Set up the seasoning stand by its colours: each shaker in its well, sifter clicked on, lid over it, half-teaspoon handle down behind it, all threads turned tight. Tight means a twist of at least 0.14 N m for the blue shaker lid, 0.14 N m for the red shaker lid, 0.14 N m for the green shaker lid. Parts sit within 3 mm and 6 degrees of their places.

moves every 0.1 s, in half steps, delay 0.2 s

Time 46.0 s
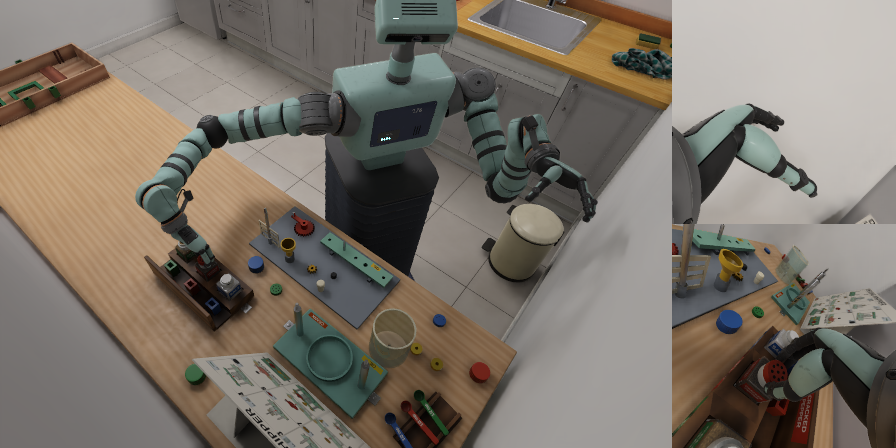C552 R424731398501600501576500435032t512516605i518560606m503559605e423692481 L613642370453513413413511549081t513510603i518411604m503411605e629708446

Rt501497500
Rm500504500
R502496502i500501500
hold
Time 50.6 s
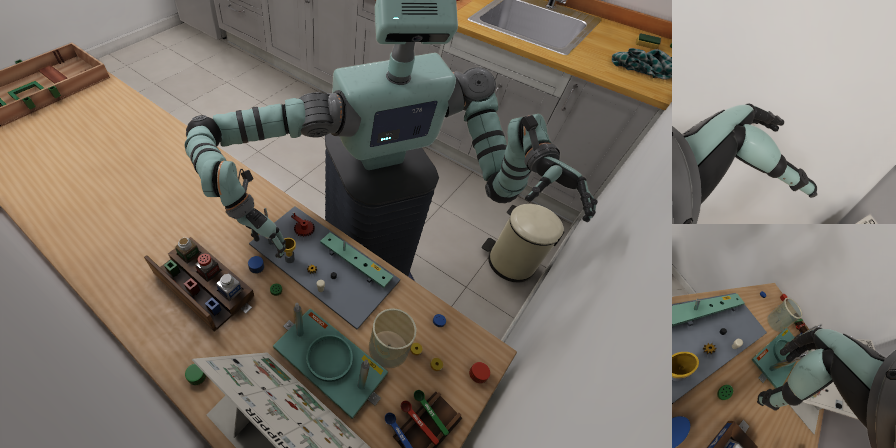C552 R474702388499600500585500447059t513504604i518575605m503575605e423680463 L613642370453513413413511549081t513510603i518411604m503411605e629708446

R610496481498492498500
R592500485498494498500e532430444
R570500489e528452456
R558498490498498498500e522504452
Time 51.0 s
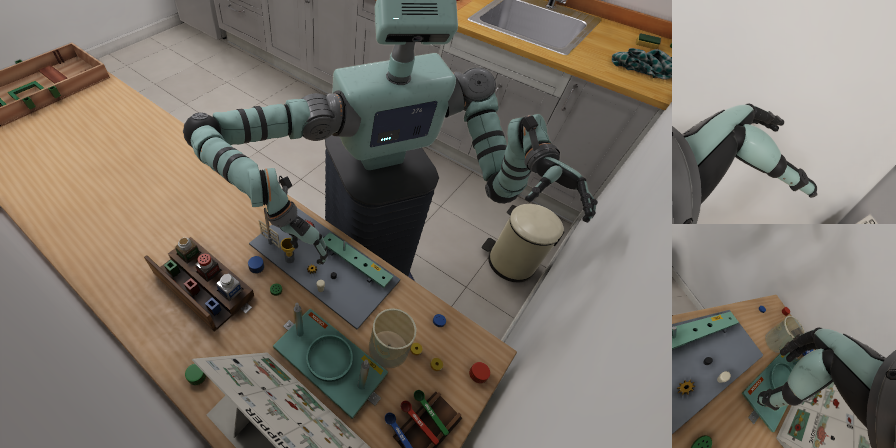C552 R498702384499600500588501452059t513504604i518575605m503575605e428667449 L613642370453513413413511549081t513510603i518411604m503411605e629708446

R568500487498496498500
R592506483500494498500
R608508479500492498500
R614508479498494500500
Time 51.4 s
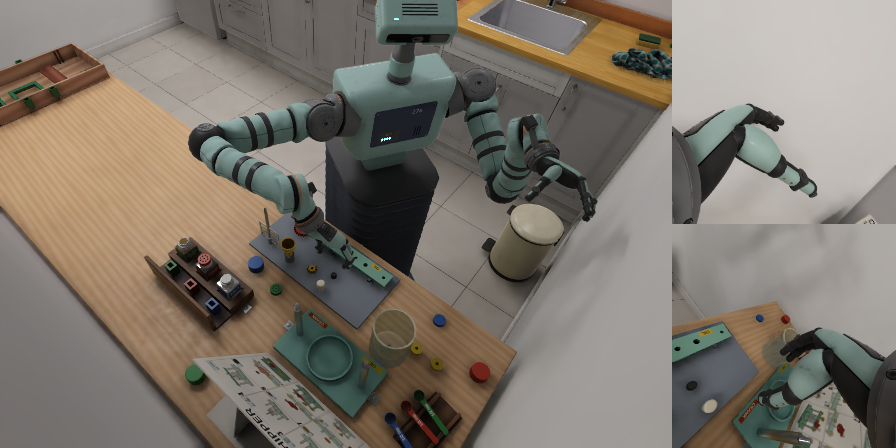C552 R513703381500600500589500453059t513504604i518575605m503575605e434666438 L612642371453513413413511549081t513510603i518411604m503411605e629708445

R612510483498494500500
R608514485498494498500
R606520483498494498500
R604524483498494498500
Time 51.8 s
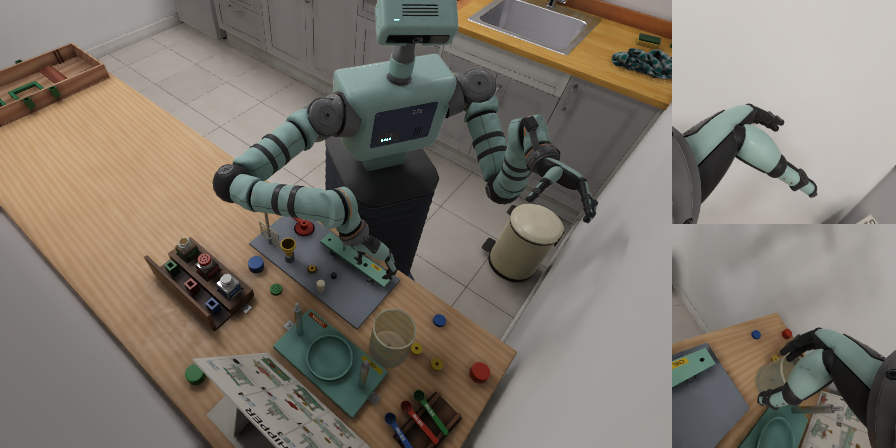C552 R537706376499600501591501458059t513504604i518575605m503575605e450679417 L613642370453513413413511549081t513510603i518411604m503411605e629708445

R602532481498494498500
R602538481498494498500
R596548483498494498500
R588560485498494500500
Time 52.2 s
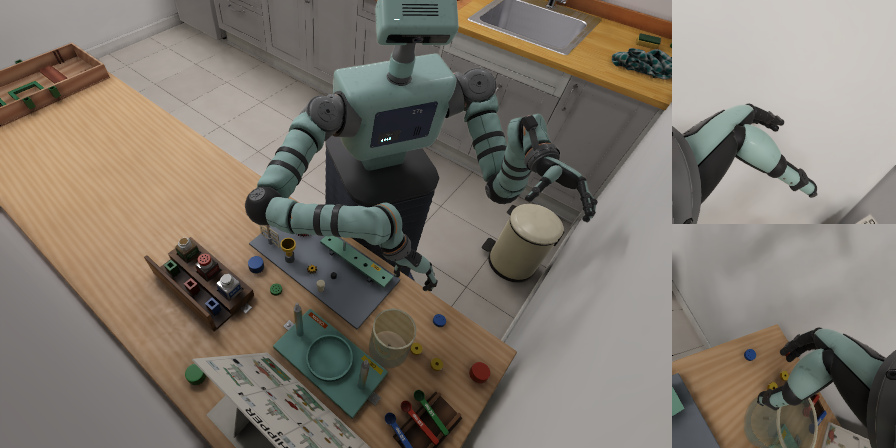C552 R560713371500600500593500463059t513504604i518575605m503575605e469685405 L613642370453513413413511549081t513510603i518411604m503411605e629708445

R574572487498494498500
R554580490498494498500
R534584494500494498500
R516580496500494498500
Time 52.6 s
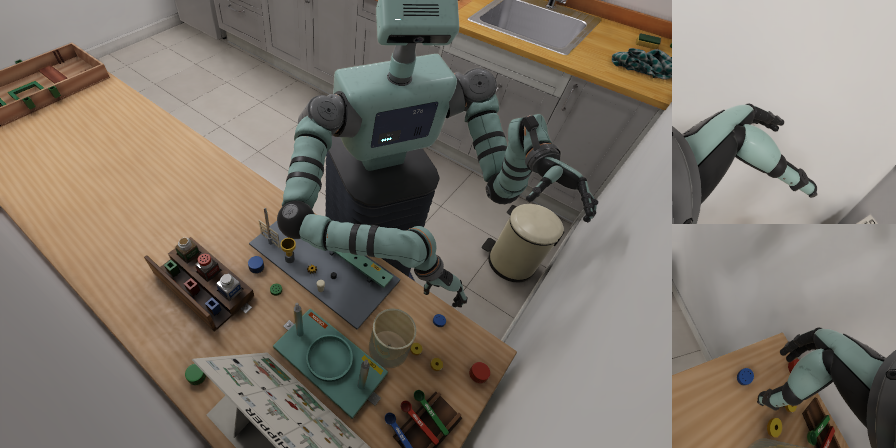C552 R578727368500600500595500467059t513504604i518575605m503575605e487692401 L613642370453513413413511549081t513510603i518411604m503411605e629708445

R504564498498494498500
R500546500498496500500
R498530502500496500500
R498514502
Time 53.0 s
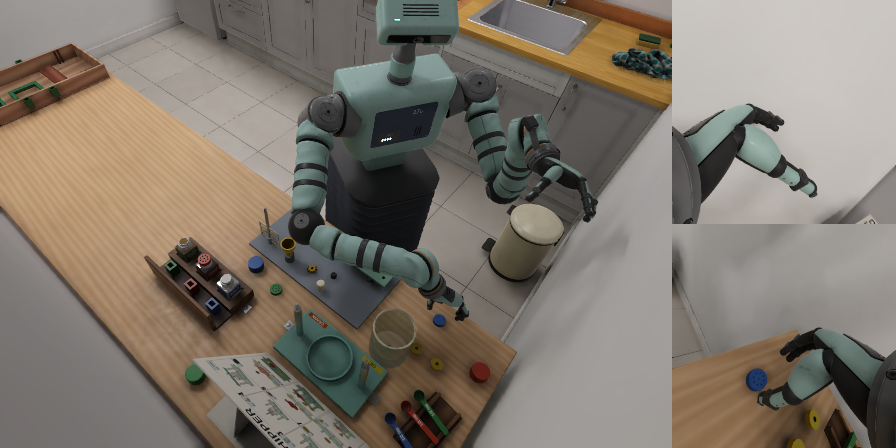C552 R582743367500600500596500472059t513504604i518575605m503575605e493701403 L613642370453513413413511549081t513510603i518411604m503411605e629708445

R500504502500498500500
hold
hold
hold
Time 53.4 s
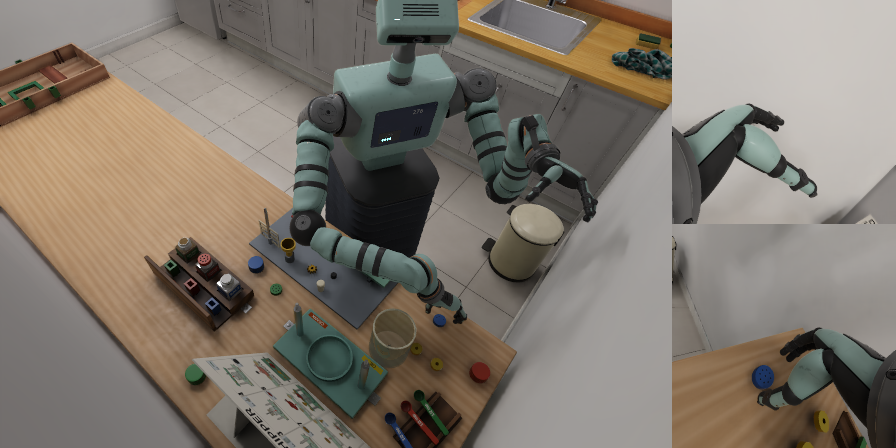C552 R582746367500600500597500474059t513504604i518575605m503575605e494704404 L613642370453513413413511549081t513510603i518411604m503411605e629708445

hold
hold
R498498502
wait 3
R500510504t500501500
R500522504t500512500i500493500m500496500
R502528504t500503500i500498500m500498500
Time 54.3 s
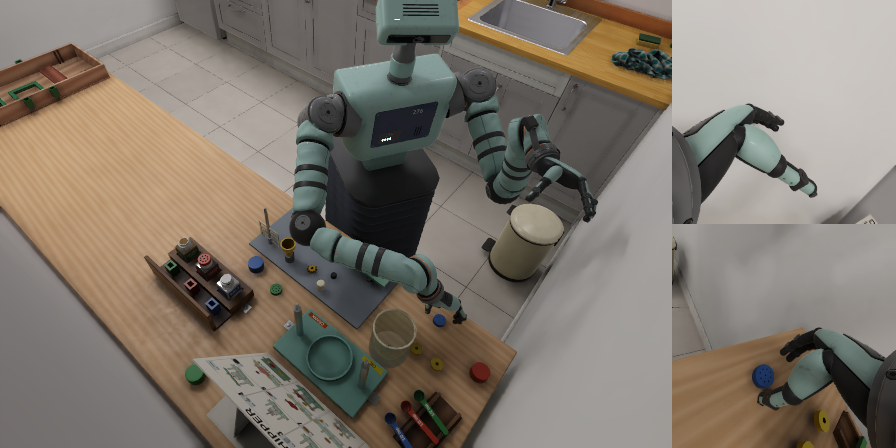C552 R582746367500600500597500474059t513504604i518575605m503575605e494704404 L613642370453513413413511549081t513510603i518411604m503411605e629708445

R502526502t500508500i500495500m500497500
R500516502t500498500i500500499
R500508502i500500499
R500502504i500501500
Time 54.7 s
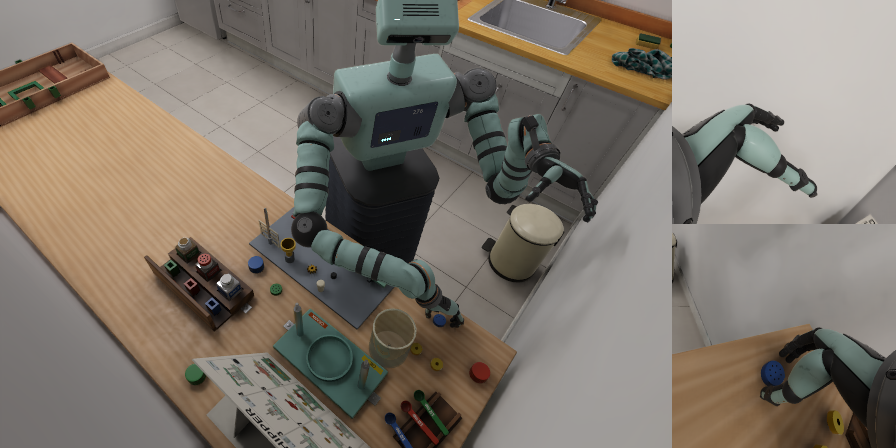C552 R582753367500600500597500474049t513510605i518571606m503572605e495707406 L613642370453513413413511549081t513510603i518411604m503411605e629708445

hold
Rt500499500
hold
Rt500503500i500497500m500497500
Rt500508500i500491500m500491500
R500498502t500512500i500488500m500488500
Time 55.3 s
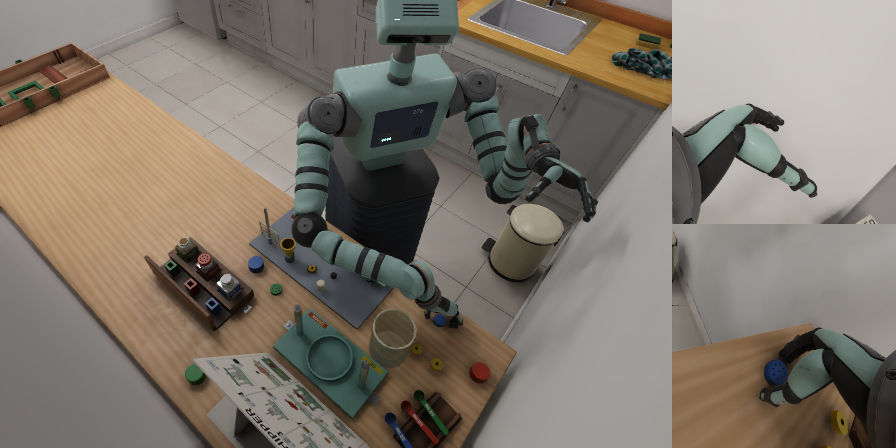C552 R582754367500600500597500474051t513508605i518571605m503571605e495707406 L613642370453513413413511549081t513510603i518411604m503411605e629708445

Rt500511500i500488500m500488500
Rt500502500i500499500m500499500
Rt500505499i500497499m500499499
Rt501511497i499494498m500498498
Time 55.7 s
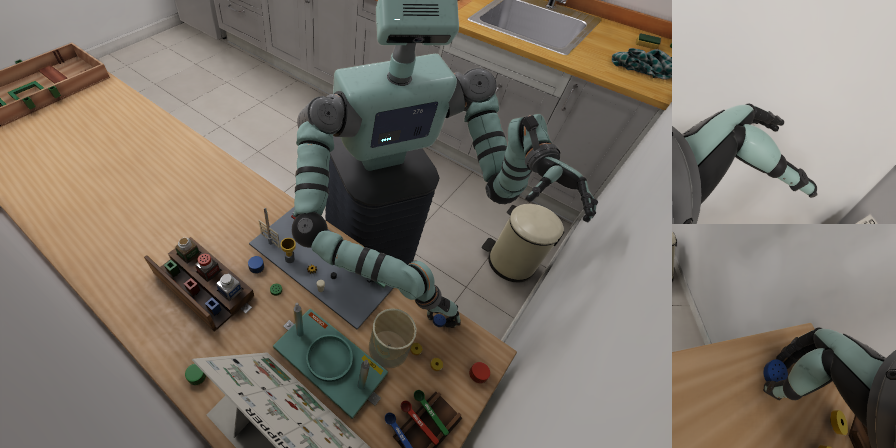C552 R582754367500600500597500474030t513517605i518560606m503560606e495708406 L613642370453513413413511549081t513510603i518411604m503411605e629708445

Rt501513497i499491498m500496499
R500496502t501513497i499491498m500495499
R500488502
R498478502t500509498i500492499
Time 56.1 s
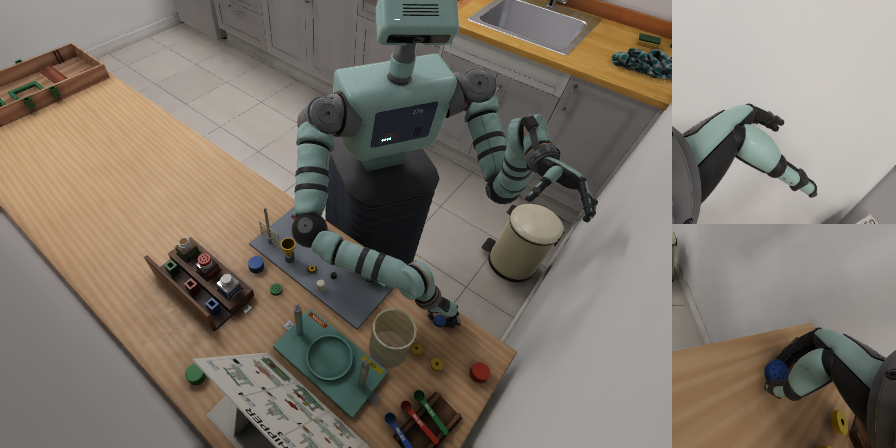C552 R582754367500600500597500474029t513519604i517560605m503560605e495708406 L613642370453513413413511549081t513510603i518411604m503411605e629708445

R496464504498492500500t500507498i500494499m500497499
R488452504498484500500
R470442506500476500500t501508499
R448440508502470500500
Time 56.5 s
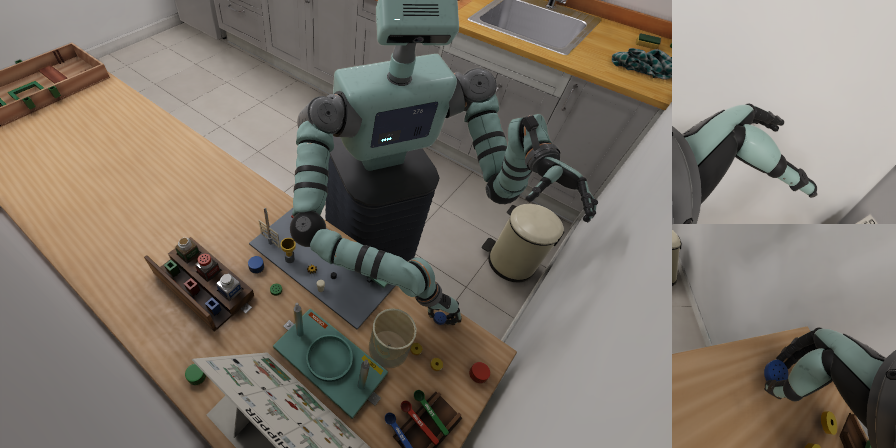C552 R581748367500600499598500478029t513518604i518560605m503560605e494705405 L613642370453513413413511549081t513510603i518411604m503411605e629708445

R424446511502466500500t501510499i500494499
R408454513500462500500t501512498i500493499m501497500
R400462513500460500500t501513497i500492498m501496499
R398470515502462500500
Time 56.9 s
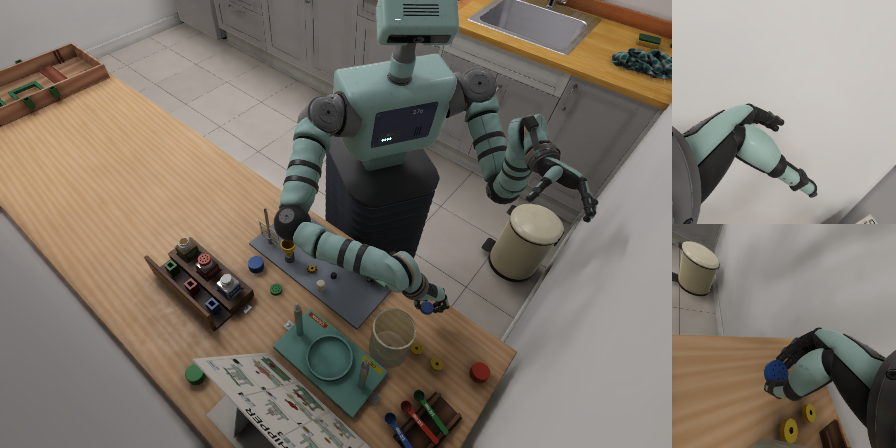C552 R568737369500600499600500501029t513518604i518560605m503560605e485698404 L613642370453513413413511549081t513510603i518411604m503411605e629708445

R398474515502462500500t501514497i499490498m500494499
R396476515502460502500
R396478515502460502500
R396480513502462502500
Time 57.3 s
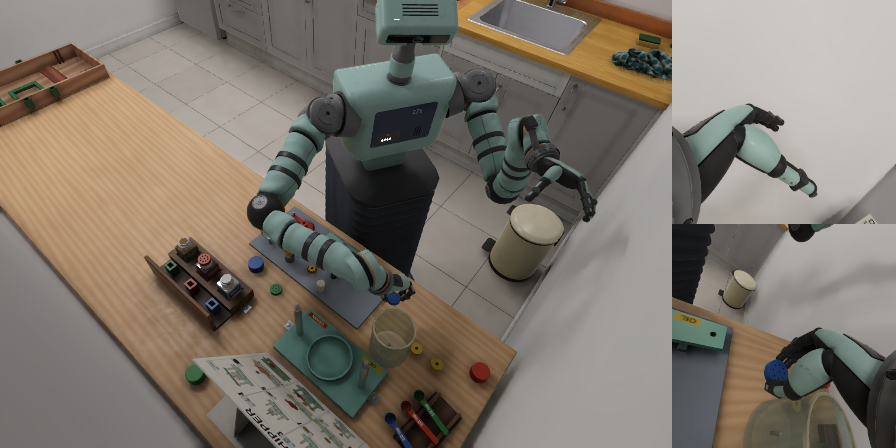C552 R546731371501600499595499530028t513519604i518559605m503560605e469692407 L613642370453513413413511549081t513510603i518411604m503411605e629708445

R396482513500462502500
R396482515500462502500
R394482515502462502500
R394484515502462502500
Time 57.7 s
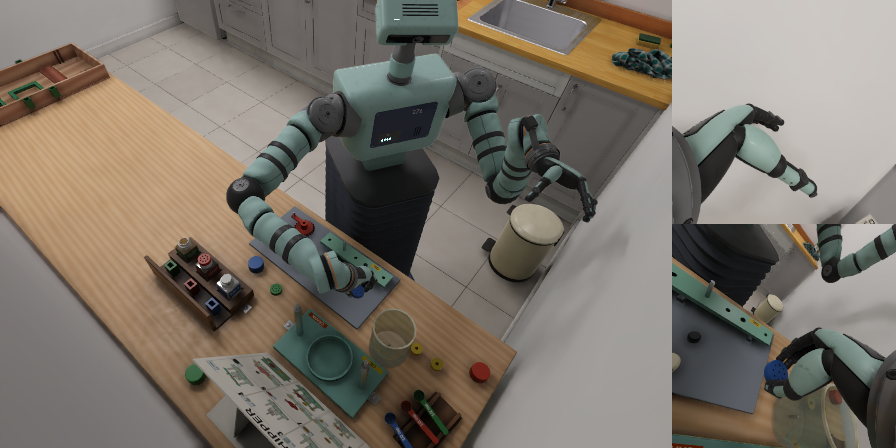C552 R523727374501600499583500556028t513519604i518559605m503559606e458684412 L613642370453513413413511549081t513510603i518411604m503411605e629708445

R396486515500460502500
R396486515500460502500
R394486515502462502500
R394486515502462502500
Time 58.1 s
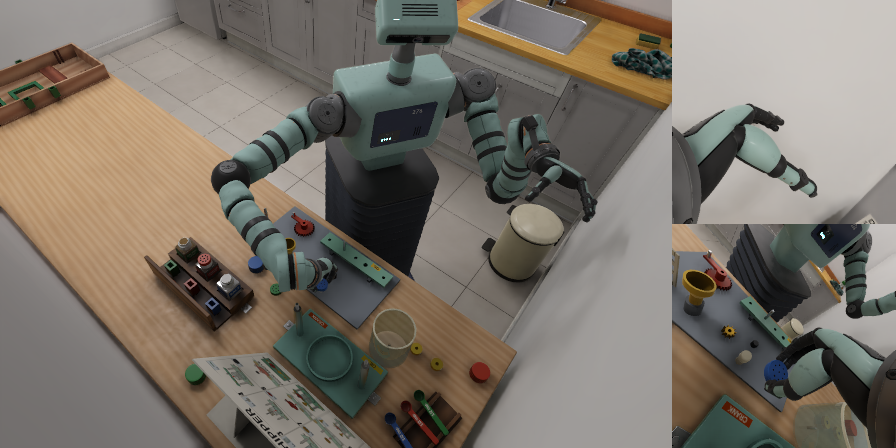C552 R500724377501600499563500578028t513519604i518559605m503559606e450676417 L613642370453513413413511549081t513510603i518411604m503411605e629708445

R396488515500462502500
R396490515500462502500
R394492515500460502500
R396492517500460502500
